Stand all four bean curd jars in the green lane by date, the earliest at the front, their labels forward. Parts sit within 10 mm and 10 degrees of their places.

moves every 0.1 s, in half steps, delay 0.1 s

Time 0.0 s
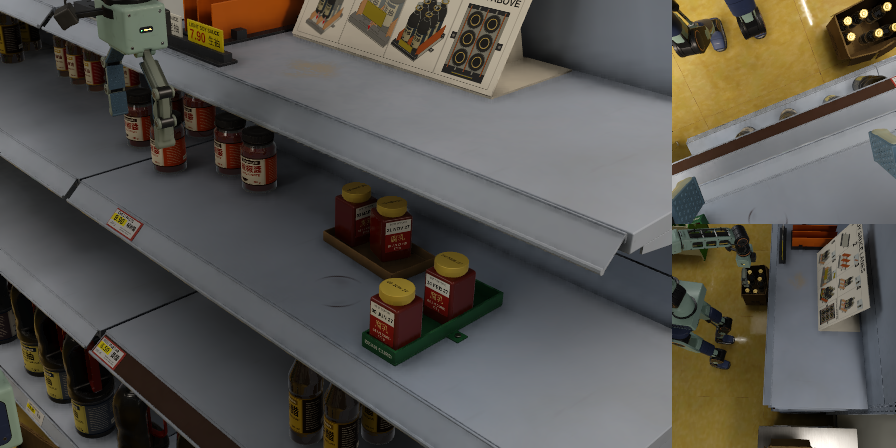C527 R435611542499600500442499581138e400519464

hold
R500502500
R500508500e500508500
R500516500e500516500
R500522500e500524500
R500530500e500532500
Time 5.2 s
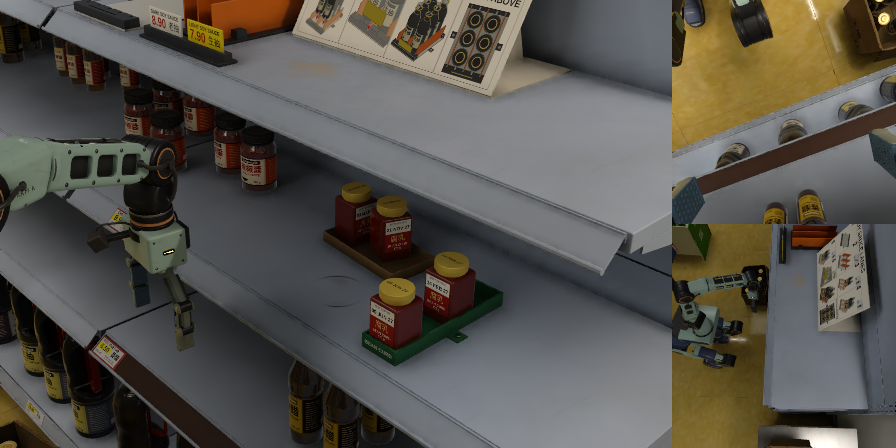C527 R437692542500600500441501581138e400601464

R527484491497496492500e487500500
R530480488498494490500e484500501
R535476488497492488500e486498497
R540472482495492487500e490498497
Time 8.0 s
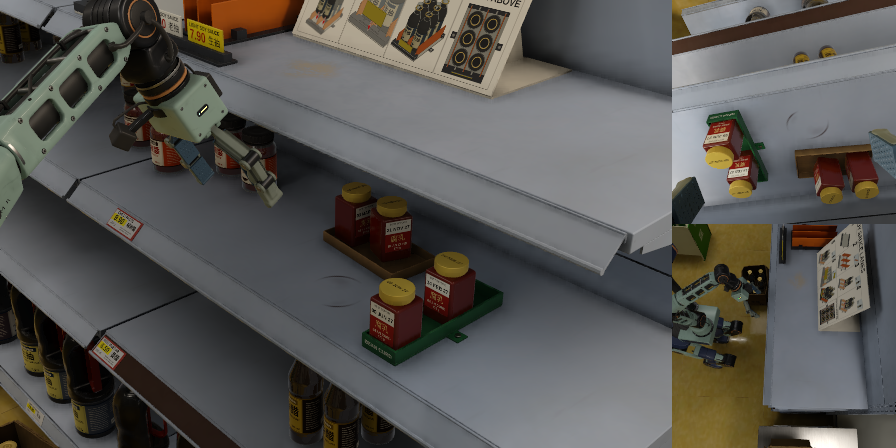C527 R470624522543587524432513572138e405603434

R510500512508500506500e535510497
R511500510506500505500e532510498
R509502509504500506500e529508501
R506504510504498506500e523506502
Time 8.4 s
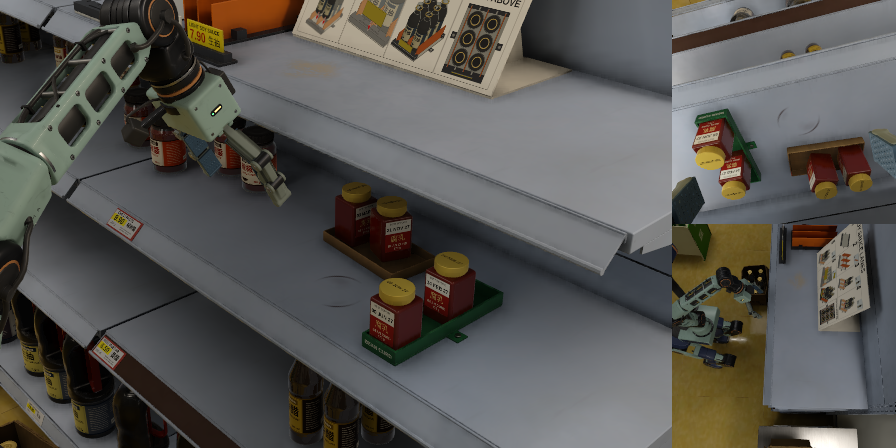C527 R473623525538587530432505573138e413605434

R506504510505500504500e519506502
R505504507503500504500e517506502
R504502506e513504502
R503502504502500501500
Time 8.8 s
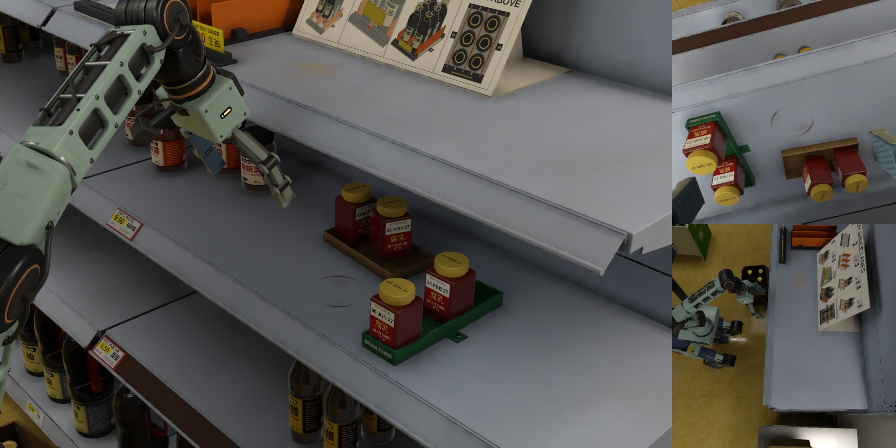C527 R474624526535588532432501573138e418606435

hold
hold
hold
R513508495502500496493
R529518490505500494476
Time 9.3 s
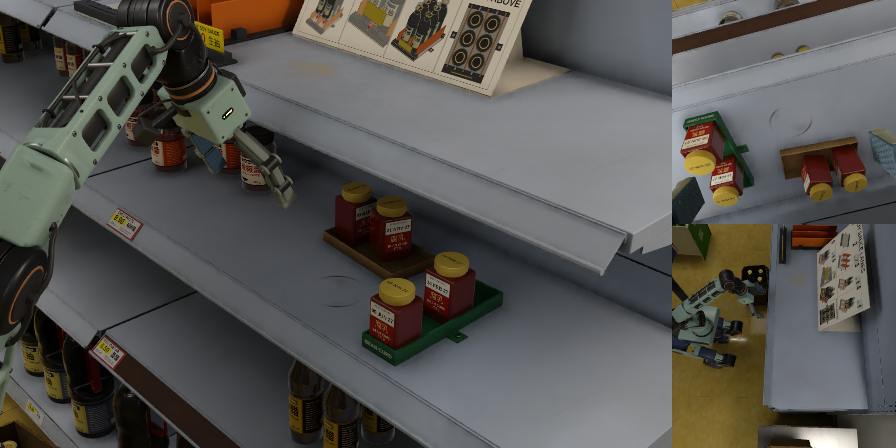C527 R474624527535588532432500573138e418607434

R548530479510500489500
R564538473514500485466e520530432
R576546468517500484500e523536426
R581550466517500484479e517538428
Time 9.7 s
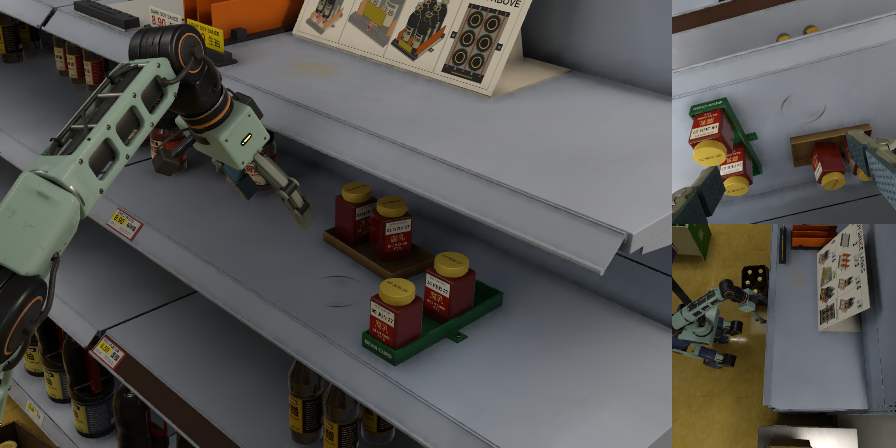C527 R484630523542583538432501573102e421611424

R581552466517500484500e514540431
R578552467517502484487e513540437
R578550467518502482500e509540440
R570544470519500480500e505538444
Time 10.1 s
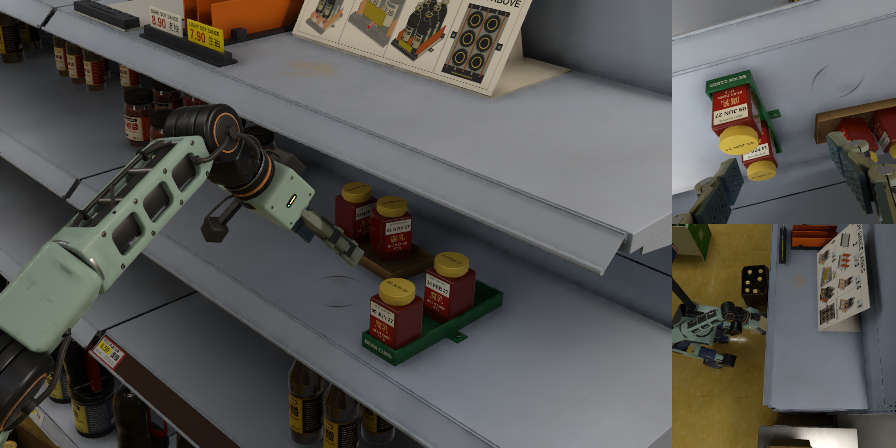C527 R502641516551572547432500574076e425619410

R553534477515500483500e500530458
R533520487510500489500e499520475
R517510493e499510488
R506504496501502498500e499502497
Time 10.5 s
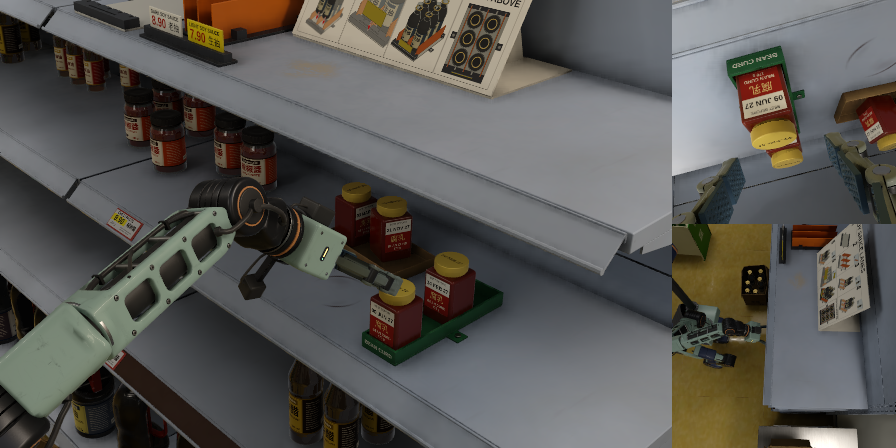C527 R514649511559560554432501574076e425626401

Re498498499
hold
R502500501
R510508507
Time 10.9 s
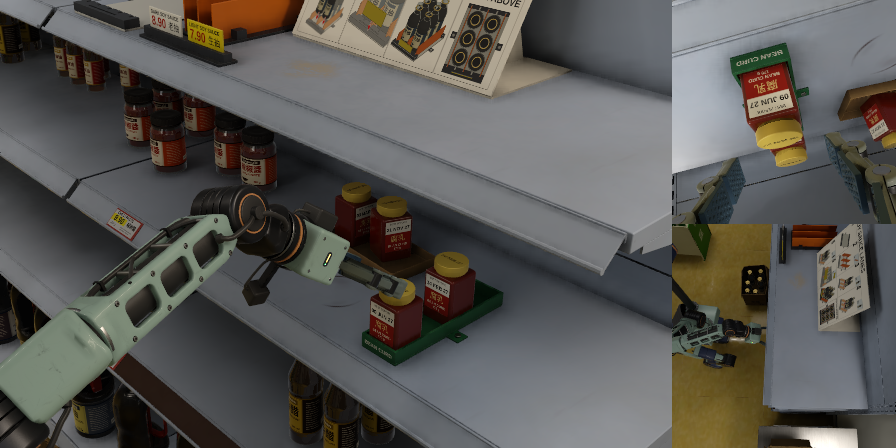C527 R515649510560559554433501574076e425626400

R519516516
R530526526
R539532530500500500484
R533528527
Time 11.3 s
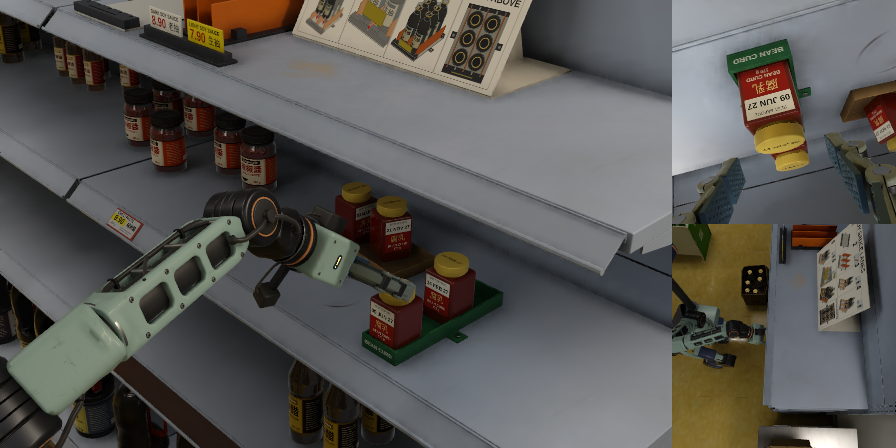C527 R519653513560559554433501574076e428625403

R525522521
R513510511
hold
hold
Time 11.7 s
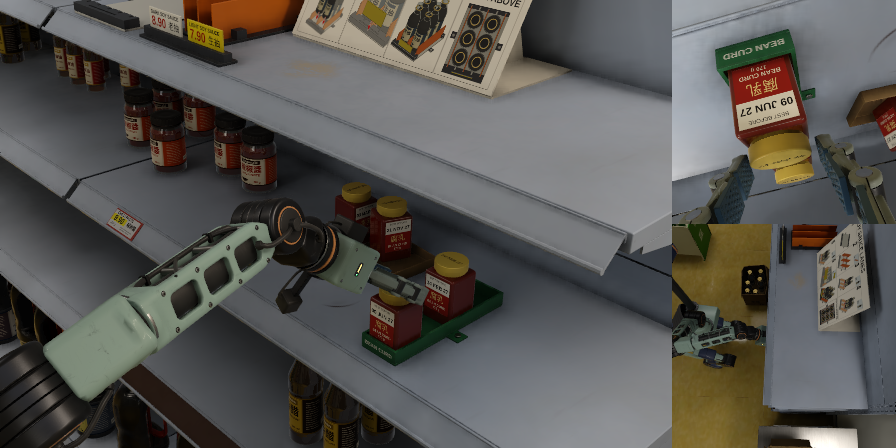C527 R525657518560559554433501574060e433625408

R500500500500502500480
hold
hold
hold
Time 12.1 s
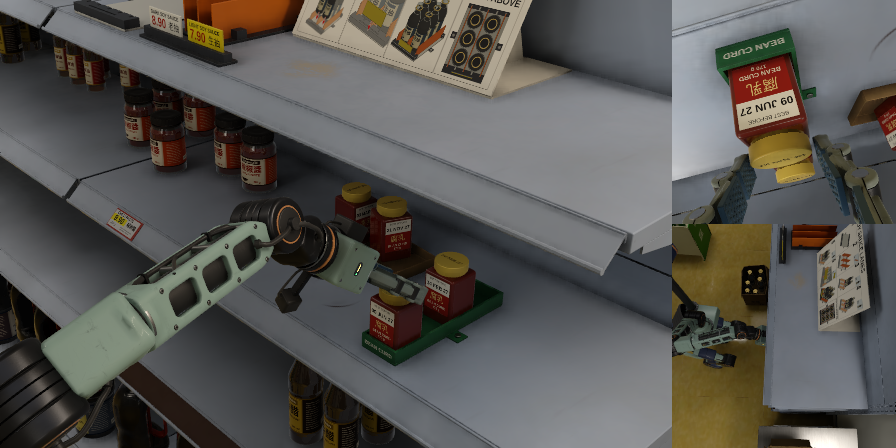C527 R525657518561559553433501575051e432624408

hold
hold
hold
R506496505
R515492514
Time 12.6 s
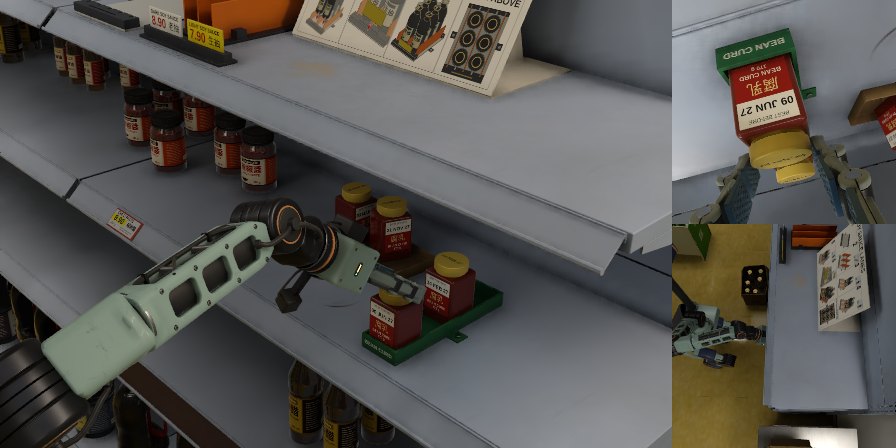C527 R525657518561559553433501575049e432624408

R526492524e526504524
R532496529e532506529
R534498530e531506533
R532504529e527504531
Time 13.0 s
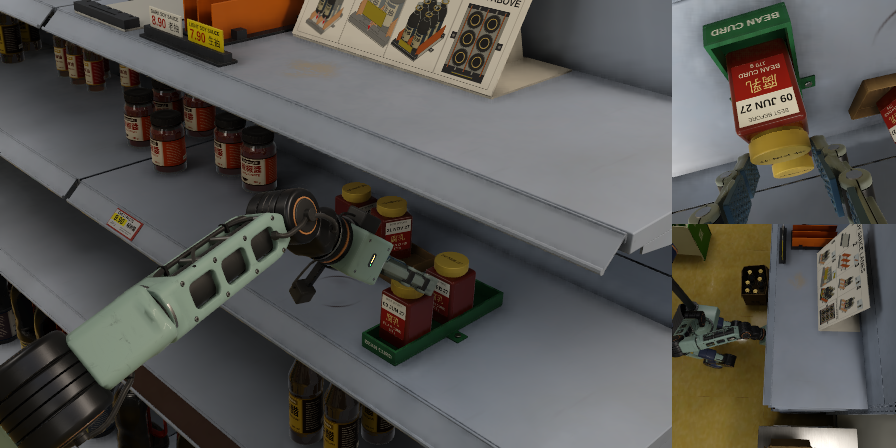C527 R530656523560559553433501575050e438625413

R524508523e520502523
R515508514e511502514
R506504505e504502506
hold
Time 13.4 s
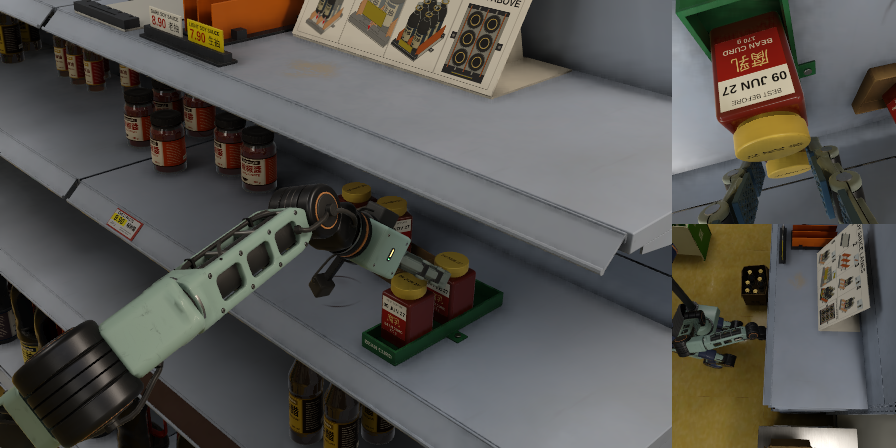C527 R536657527561559553433501575040e443626419

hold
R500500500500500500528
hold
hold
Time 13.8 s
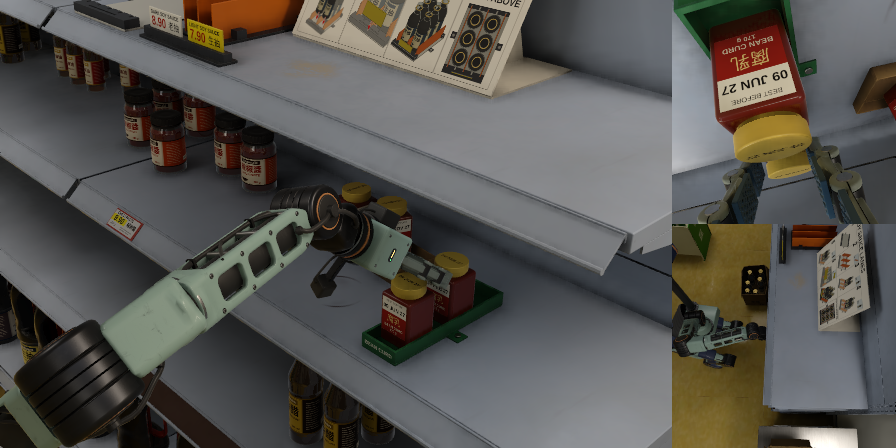C527 R536657528561559553434501575043e443626419

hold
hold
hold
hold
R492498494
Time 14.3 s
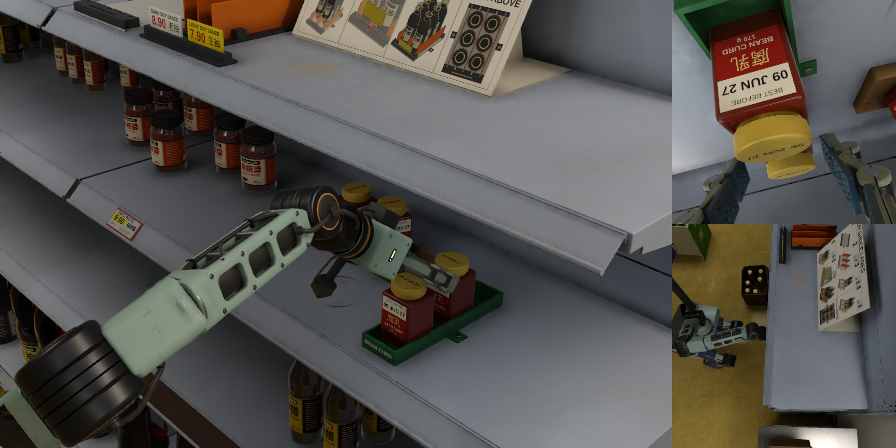C527 R536657528561559553434501575068e443626419

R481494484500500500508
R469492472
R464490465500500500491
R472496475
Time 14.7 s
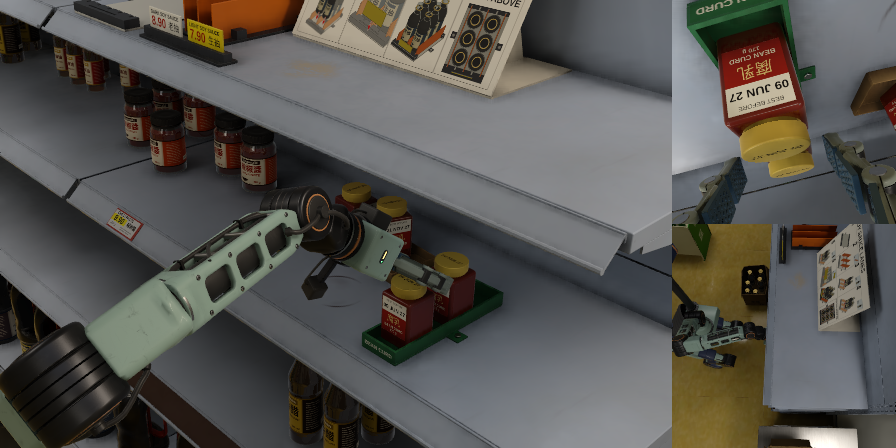C527 R532656524561559553434501575076e439625415

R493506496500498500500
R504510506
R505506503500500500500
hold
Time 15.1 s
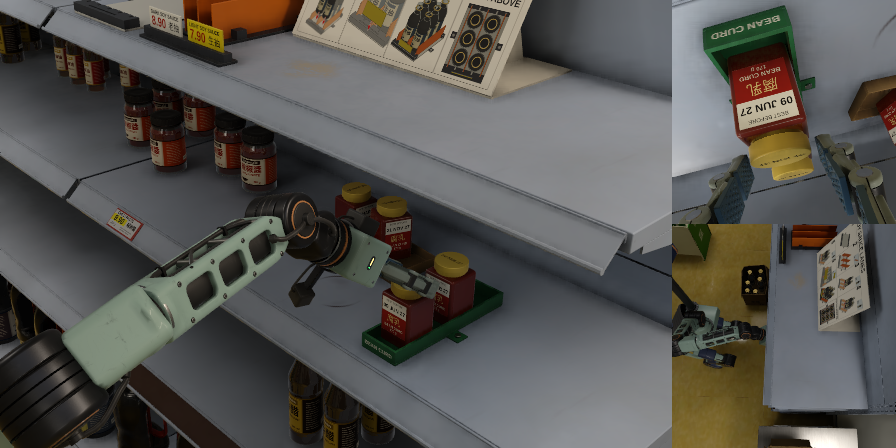C527 R529657522560559554433501574060e436625412

R500500500500500500480
hold
hold
hold
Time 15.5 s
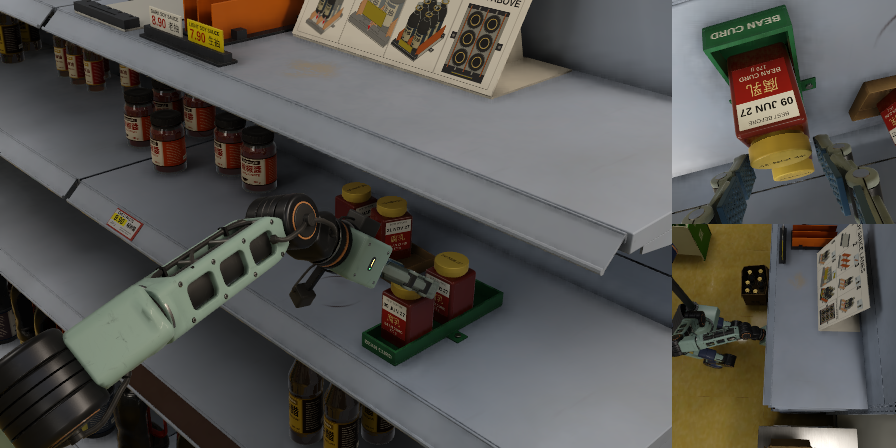C527 R529657522561559554433501574052e436625413

hold
hold
hold
R503496504
R509492509
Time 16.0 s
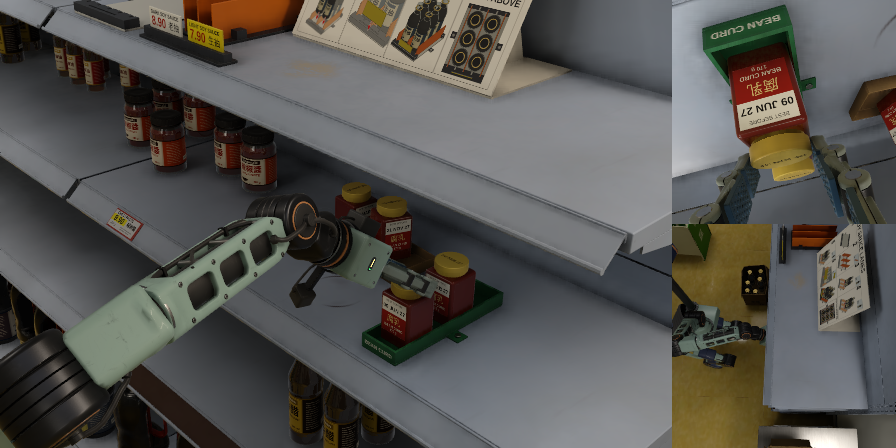C527 R529657522561559554433501574049e436625412

R519492516
R524494523
R525500521
R518504518501502498500
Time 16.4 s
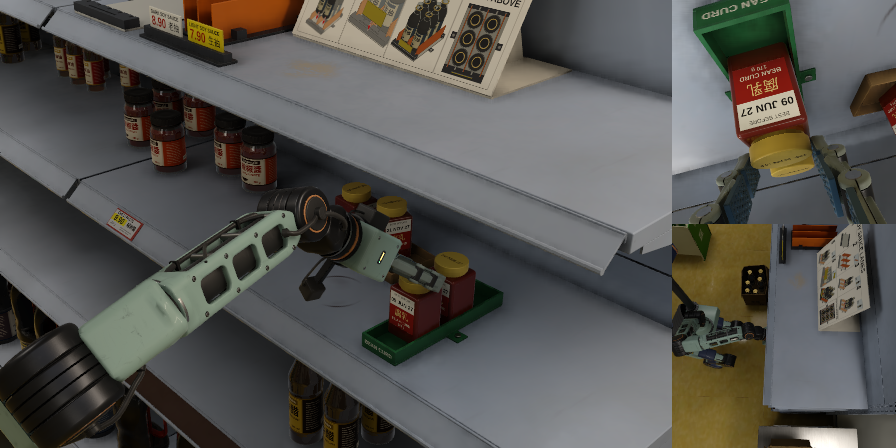C527 R532656524560559554433501574049e440625416

R509504509
R503500504
hold
hold
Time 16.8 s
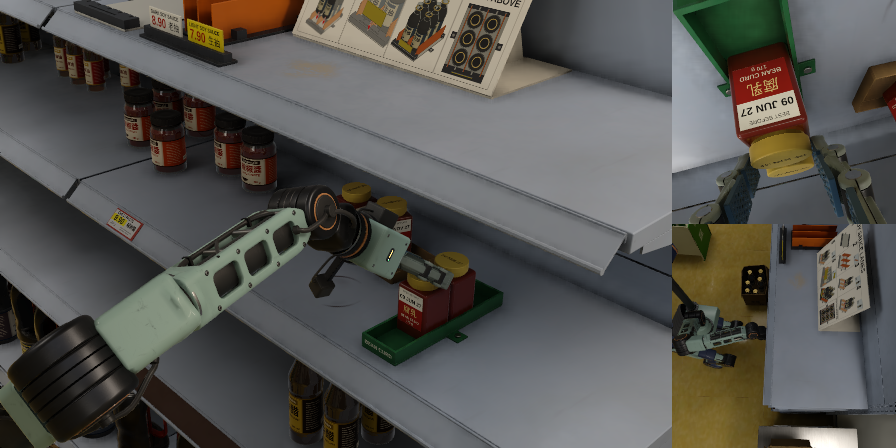C527 R536657528561558553434501575049e441625419

R498500499500500500519
R500502500
hold
hold
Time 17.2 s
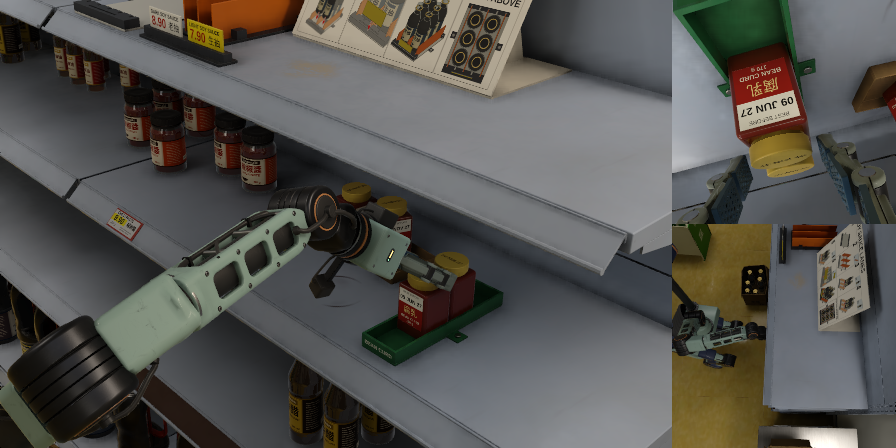C527 R536657528561558554434501575068e441625419

hold
R500496500501498498500e505508494
R503486499504496495507
R507478499508494493500
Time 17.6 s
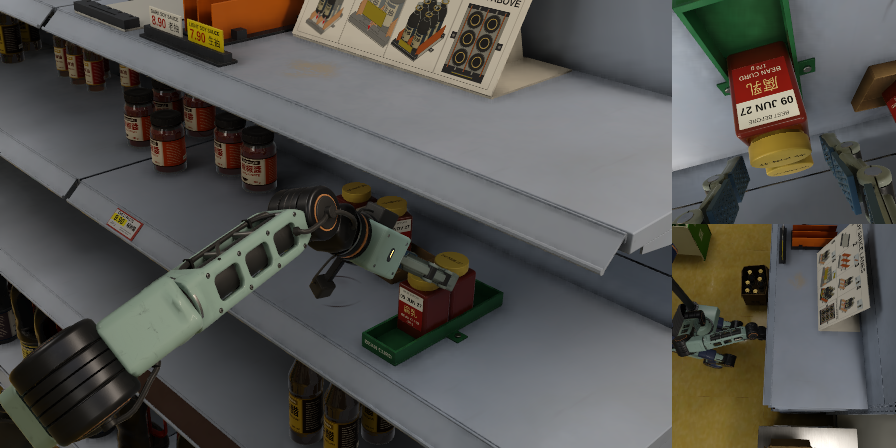C527 R536656528561557555433501574068e442626419

R509470500510490489500
R508470502510490489500
R508476502509492491500
R504486502507496495500
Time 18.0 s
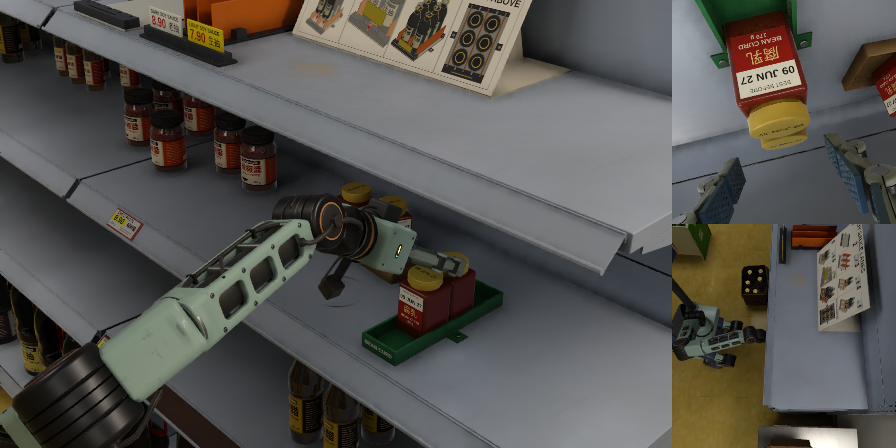C527 R537650528561549562428501570075e443629414

R503496499
hold
hold
R501500503
R506508510
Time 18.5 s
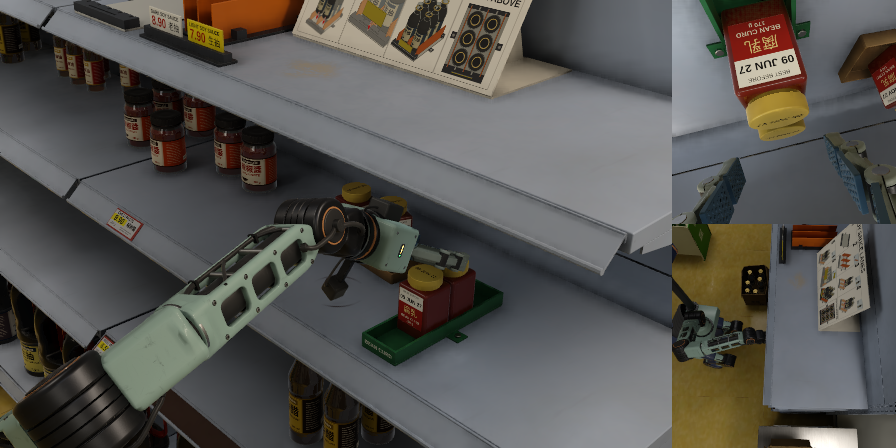C527 R538649528561547564428501569075e444631413

R514516516
R525526526
R532532535500498500485
R530530535
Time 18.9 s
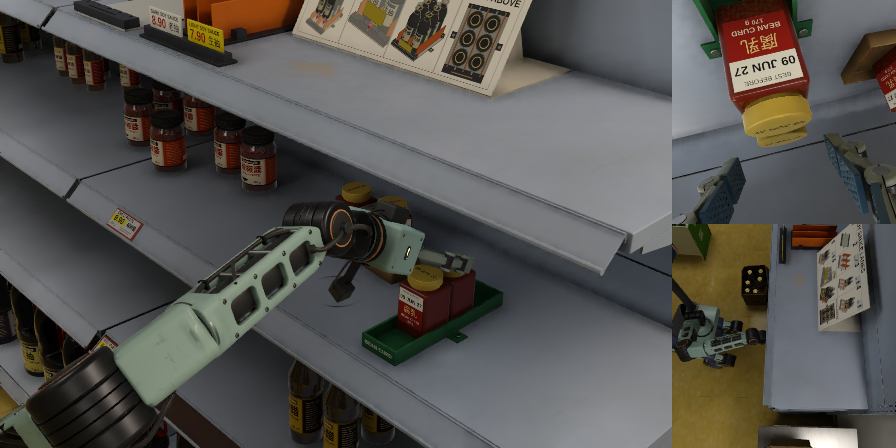C527 R541652531561547564428501569075e447632416

R523522522
R510510512
hold
hold
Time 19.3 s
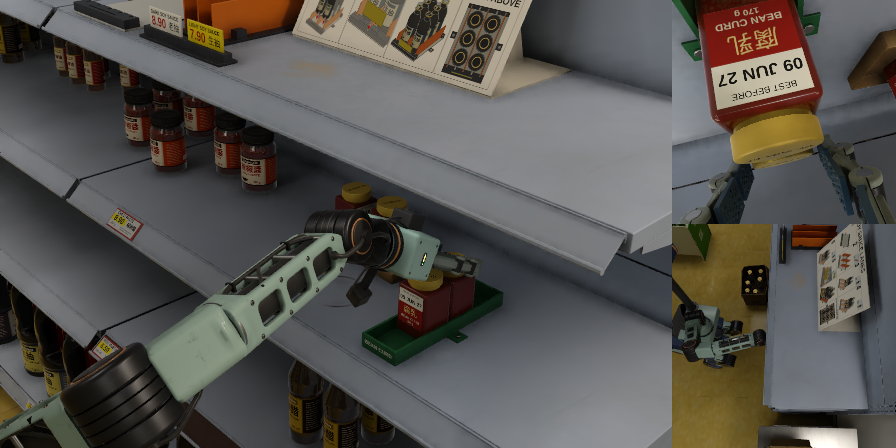C527 R546657537560547564427501568060e452634421

R501500498500500500480
hold
hold
hold
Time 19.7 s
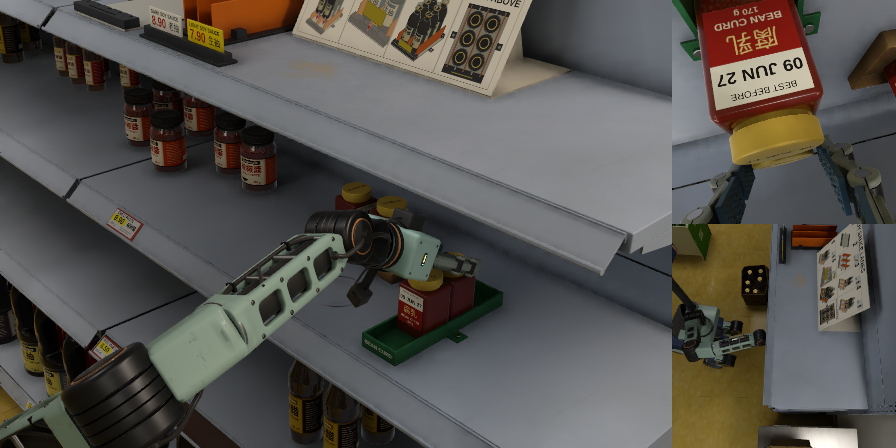C527 R546657537561547564427501568055e452634421

hold
hold
R500496500
R500484500
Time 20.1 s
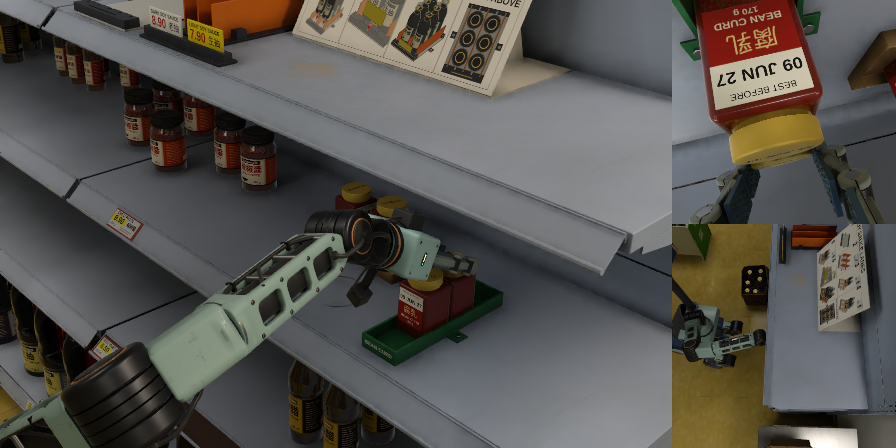C527 R546657537561547564427501568049e452634421

R500470500
R500460500
R504460497
R517476488e509510500
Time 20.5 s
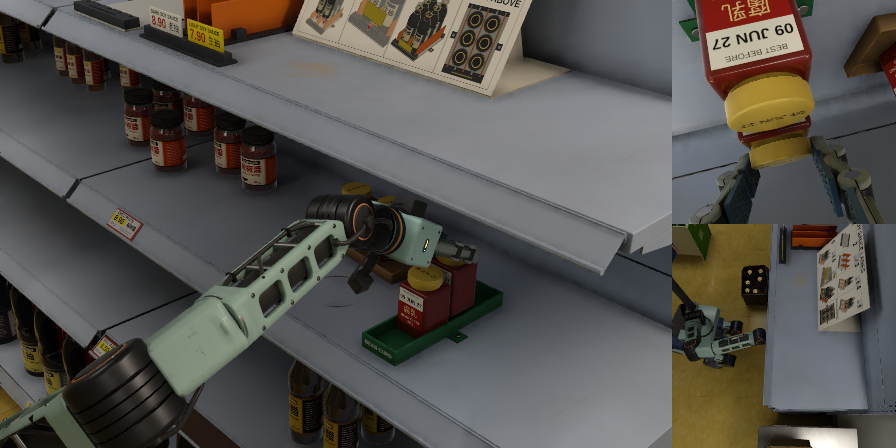C527 R546651537560547564427501568049e452634422

R529494481e517522497
R541506475501500498500e521528494
R542506474e520526496
R537506465e513522491
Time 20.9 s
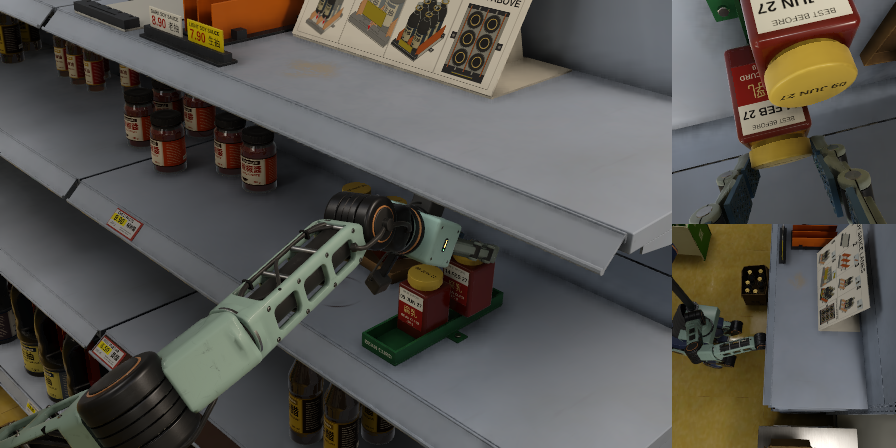C527 R553650532560547564427501568049e455638422

R526504457e505520480
R504498446501502498500e489510463
R479492438
R455488433
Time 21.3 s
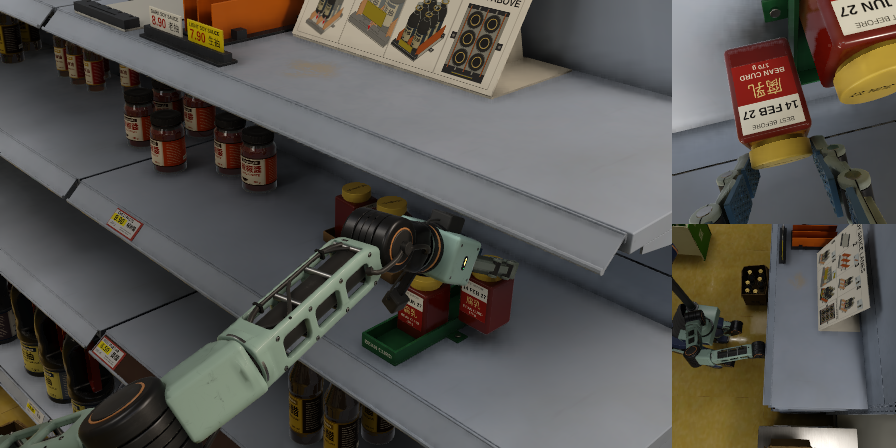C527 R557651522561546564427501569049e456642417

R438486430
R431484431
R430484437e444500437
R437490460
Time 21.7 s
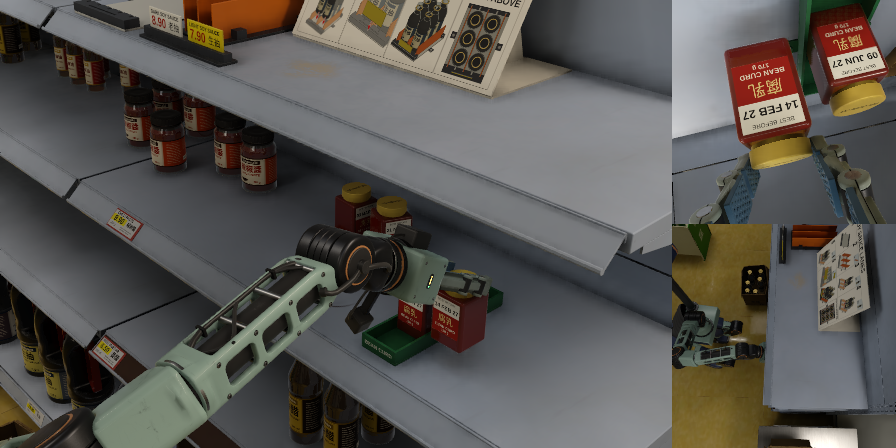C527 R543649507562546564428501569049e443639402

R444498482
R449504513
R452508534
R458510549
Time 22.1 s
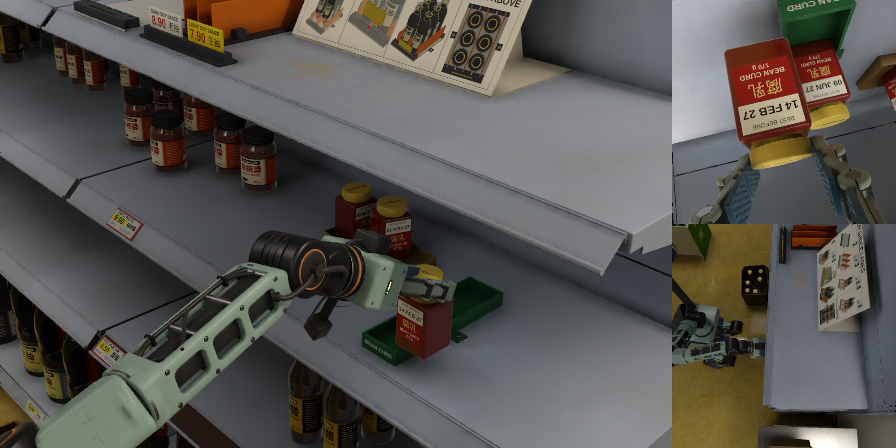C527 R532649505561547564427501569049e434637395

R464510551
R474510543499500502500e496476522
R480508532
R489504514
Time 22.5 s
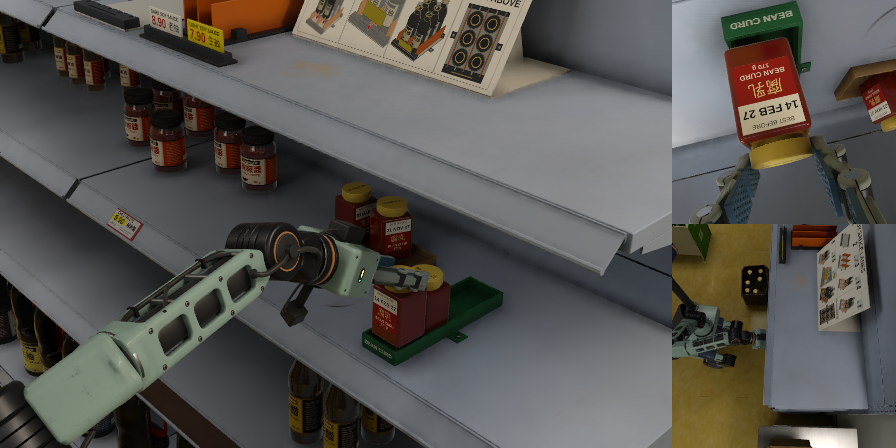C527 R525651516561547563428501569049e430630400

R496498505
hold
hold
R502506501
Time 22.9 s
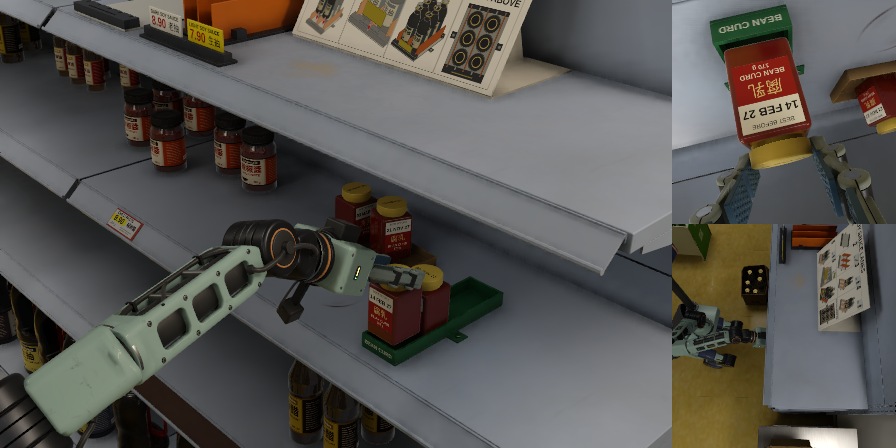C527 R524652517561548564427501569049e430629401

R505514503
R503518504
R499518502
R498518499
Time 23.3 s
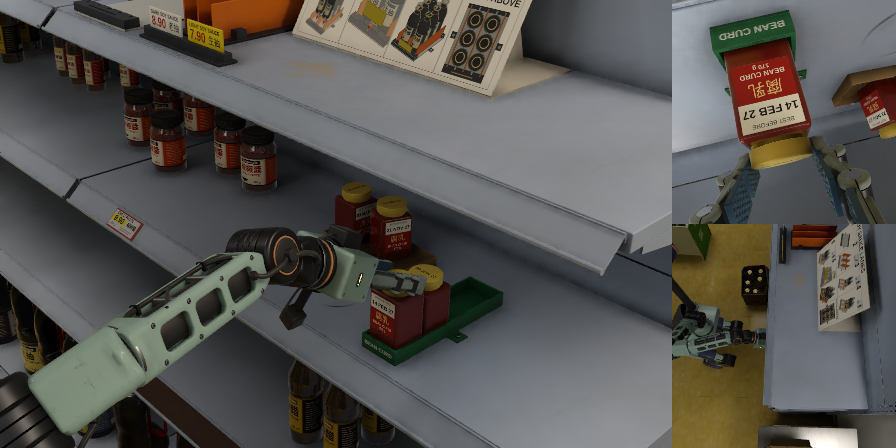C527 R525655517561547564427501569049e430628401

R499516497
R499510497
R498502499500498500500
hold
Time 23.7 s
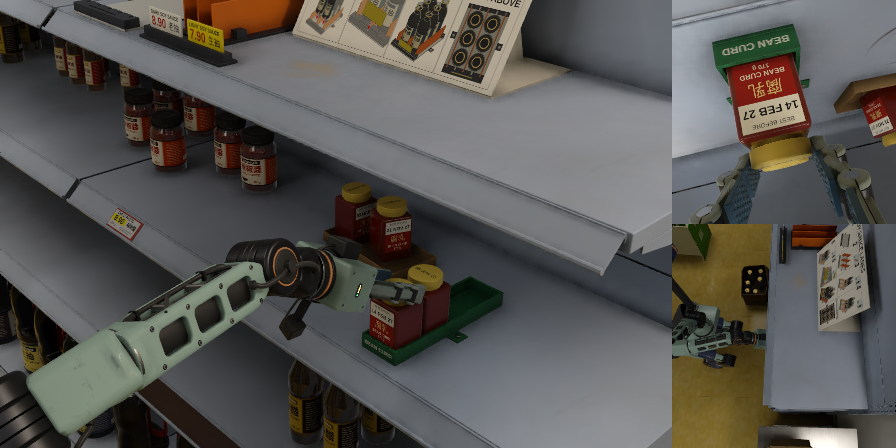C527 R525658517561547564427501569049e430628401

hold
R500500500500500500519
hold
hold
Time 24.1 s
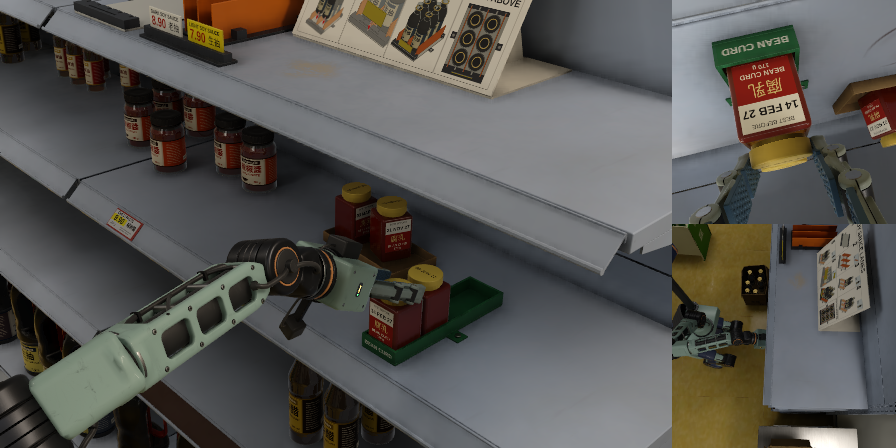C527 R525658517560547564427501568052e430629401

hold
R502500501
R505490507501496498500
R511476519501490498500
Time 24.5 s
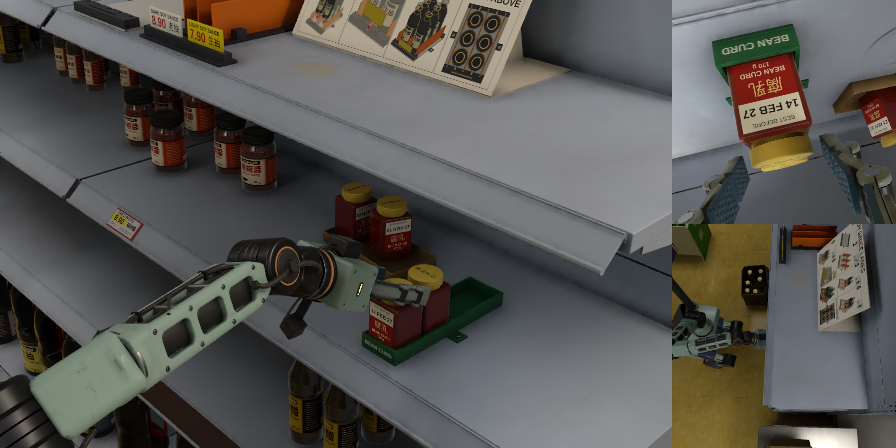C527 R525657517560547564427501568068e430629401

R513464542503482499500
R509458564505476498503
R498464581506472496500
R486472593507468495505e579552543
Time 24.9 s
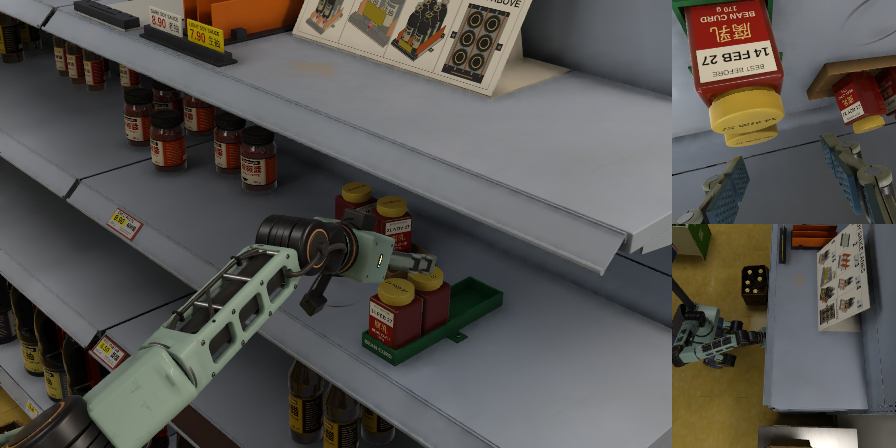C527 R527650528550545574417500556071e442637404

R480484599506468496500e577552553
R480492599506470496500e569550560
R485498599508468497500
R496504600508466497500
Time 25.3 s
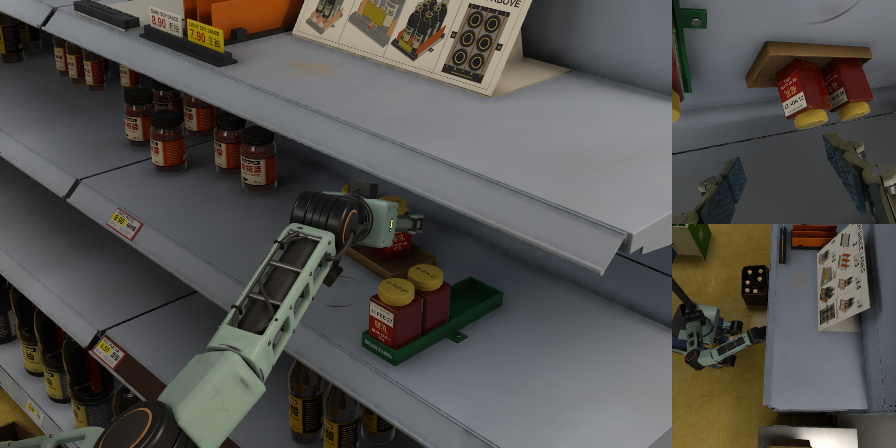C527 R522646550531541586406501534074e459647415

R511510592508468497500
R519514580508472497503
R523516558507480499500e525528572
R516512539504488500500e509506549
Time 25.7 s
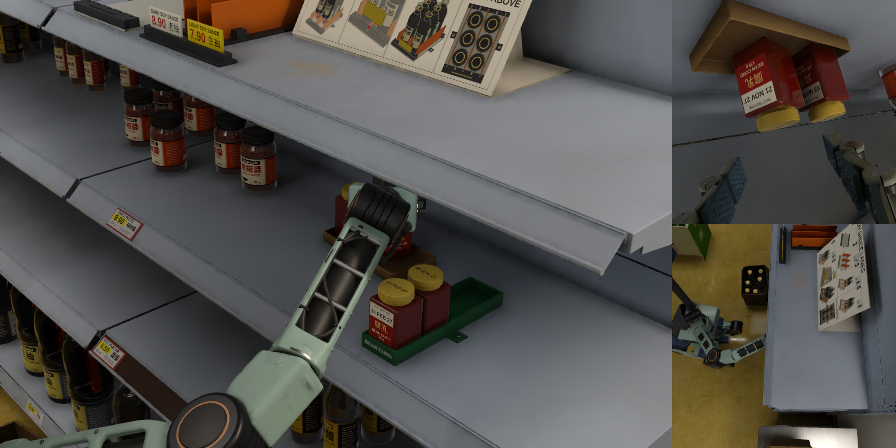C527 R525649569510536593401500511076e472661436

R510502516503496499500e503500521
hold
hold
R500500500500500500500
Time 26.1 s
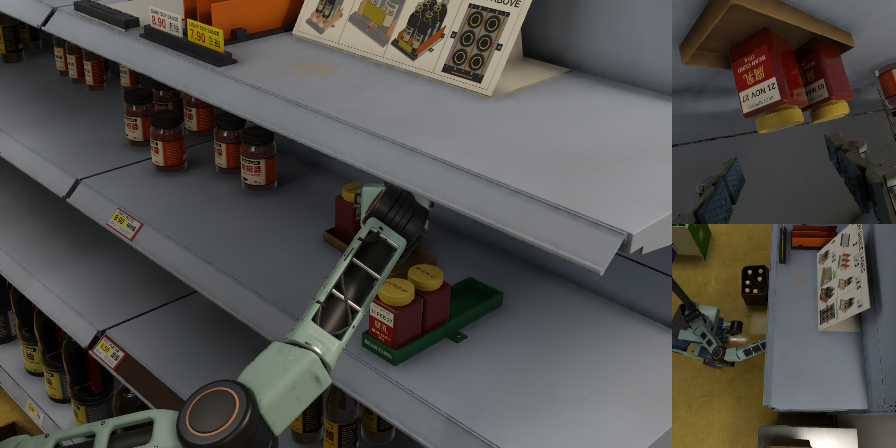C527 R527649572507534594400500507077e473662443

R500500500
hold
hold
R501508512
R501516525
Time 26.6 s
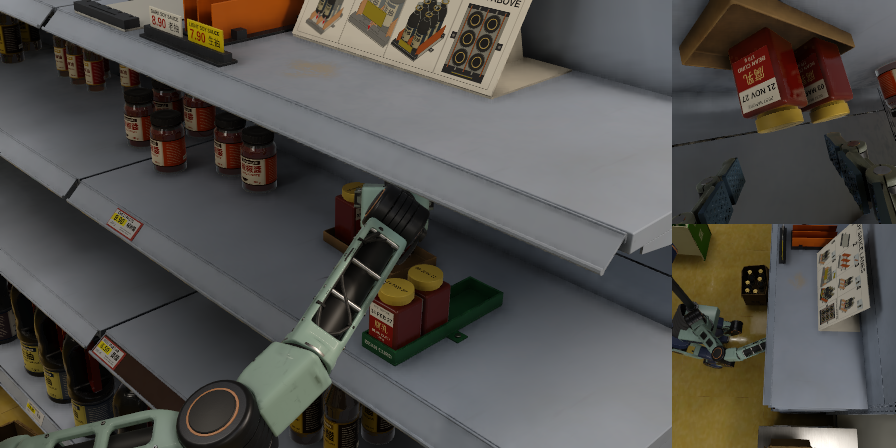C527 R527650572507534594400500507077e473662443

R500528540e501496525
R502532546500500500483e499494529
R501530543e503502530
R503522530
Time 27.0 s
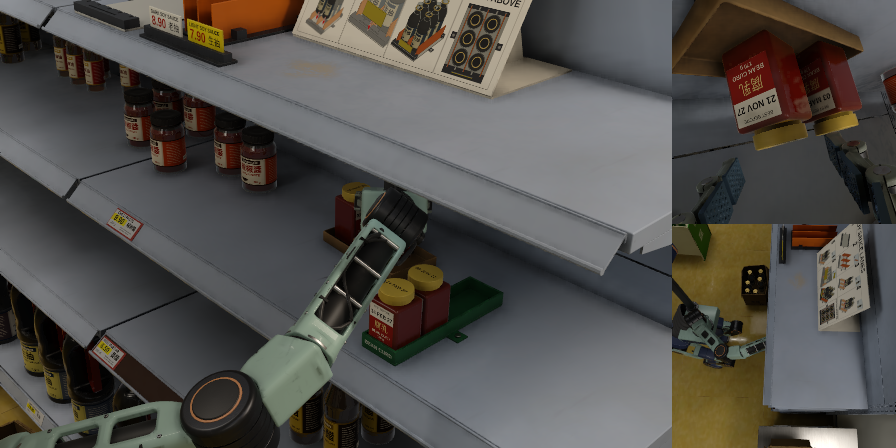C527 R527655580506534594400500507074e473662448

R501512516
hold
hold
R500500500500500500480
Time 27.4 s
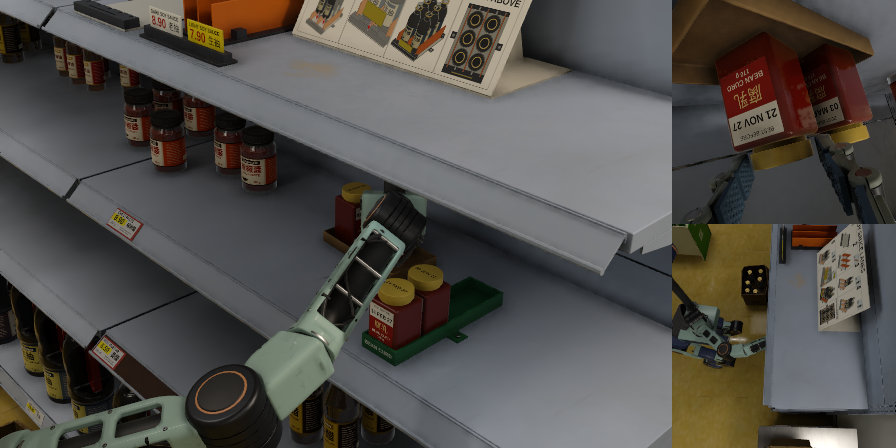C527 R527658584506534594400500507060e474663451

hold
hold
hold
hold
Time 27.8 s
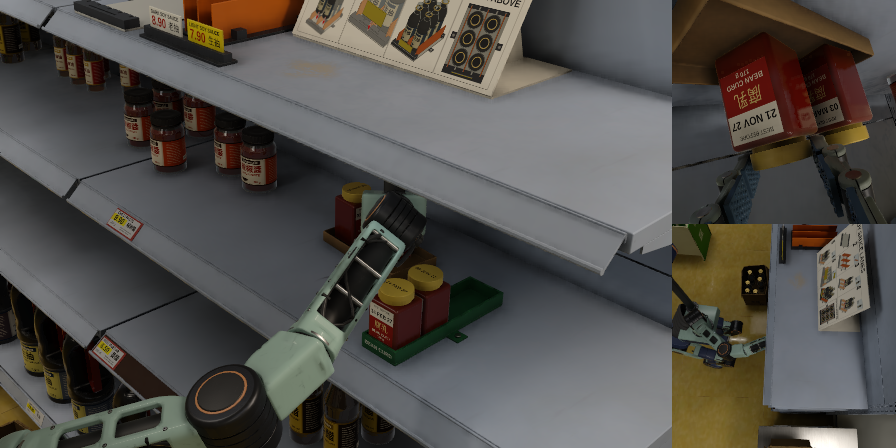C527 R527658584506534594400501507049e474663451

hold
R500496500
R500484500500502500500
R499466497500504500500
R495456491500510500500
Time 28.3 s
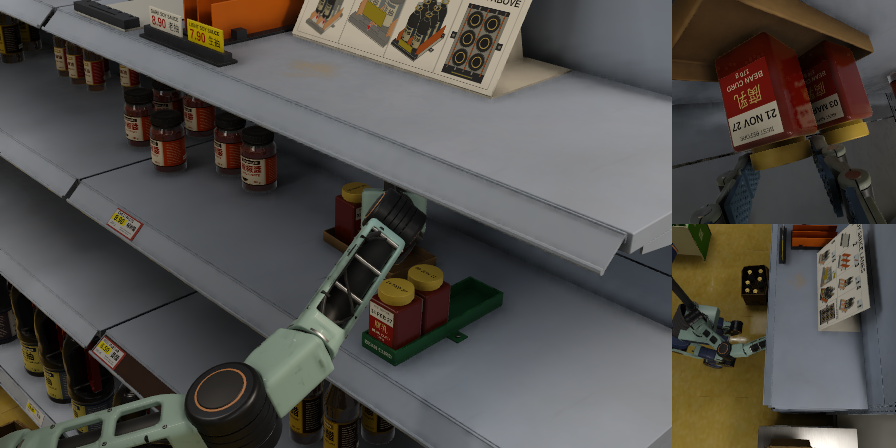C527 R527656584507535594400500508049e474662452

R494456481500518500500
R491470464501526498500
R485482448501532498500
R480494428500534500500
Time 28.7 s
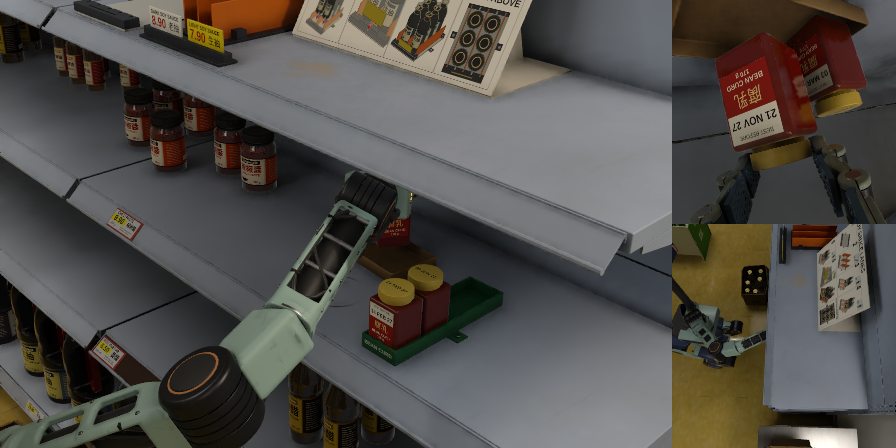C527 R526648579523534591403501524049e469651444

R473500414499536502500
R471504399499538502500
R469508398497536501500
R474512407497534501500
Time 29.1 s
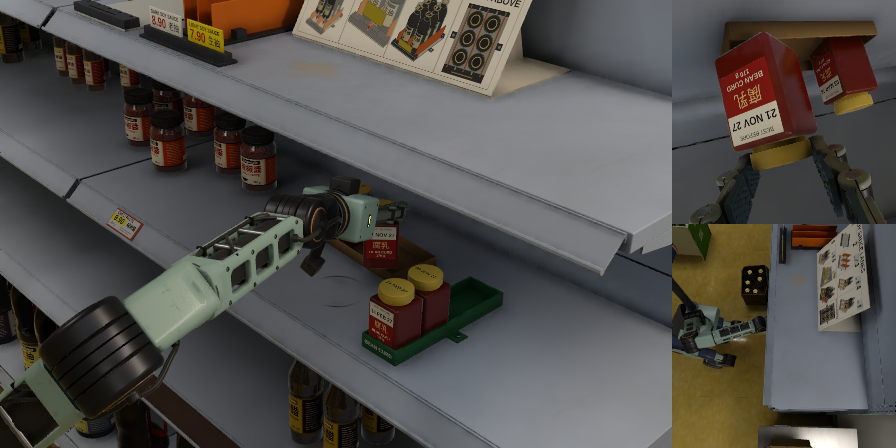C527 R521649562544533583412501547049e446625428

R477516424499530502500
R483524452499524502500
R492530476500516500500
R496528494498508499500
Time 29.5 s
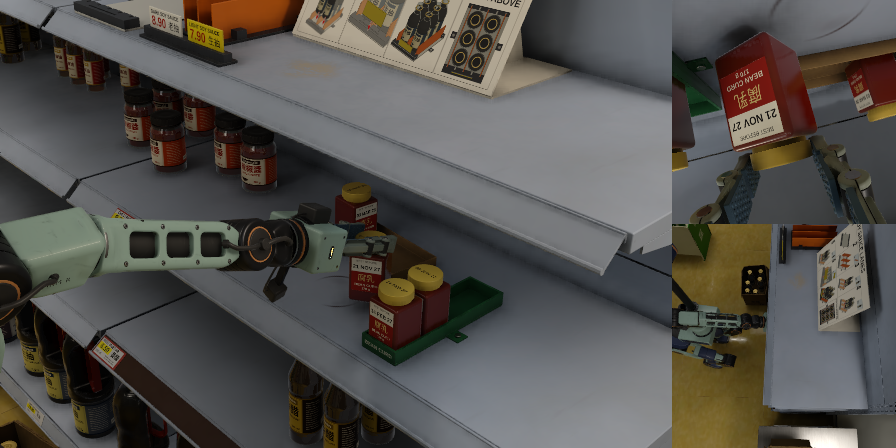C527 R516654546562534571424501565049e415606434

R496522498498506499500
R497510501
R499500502500500500500
hold
